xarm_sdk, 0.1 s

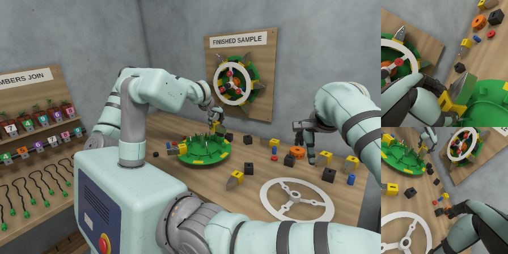R 469 -303 1038, 0 0 -100, 82 57 0, 81, tips 13 -10 103, 18 89 104, 3 90 105. L 551 73 1004, 5 26 -96, -98 18 -1, 28, tips 13 -19 104, 19 -59 105, 5 -59 105. Base. Camera -80 -425 1363, 63 66 -41, 68 -73 -11
right.set_servo_cartesian([469.0, -303.5, 1037.7, 179.9, 0.0, 125.1])
right.set_gripper_position(850)
right.move_thumb(12.7, -10.4, 103.3)
right.move_index(17.8, 89.0, 104.3)
right.move_middle(3.4, 89.7, 105.3)
left.set_servo_cartesian([550.8, 72.5, 1004.4, -179.7, 15.5, -100.4])
left.set_gripper_position(295)
left.move_thumb(12.6, -18.7, 104.0)
left.move_index(19.1, -59.1, 105.3)
left.move_middle(5.2, -59.3, 104.8)
base.move(0.0, 0.0, 0.0)

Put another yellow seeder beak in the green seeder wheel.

right.set_servo_cartesian([469.2, -303.5, 1038.0, 179.8, 0.0, 125.1])
right.move_thumb(12.6, -10.3, 103.3)
left.set_servo_cartesian([519.5, 32.8, 1006.9, -179.7, 15.1, -92.9])
left.set_gripper_position(137)
left.move_thumb(15.6, -48.2, 93.0)
left.move_index(17.7, -43.4, 100.8)
left.move_middle(5.1, -44.8, 99.5)
base.move(0.2, 0.0, 0.0)
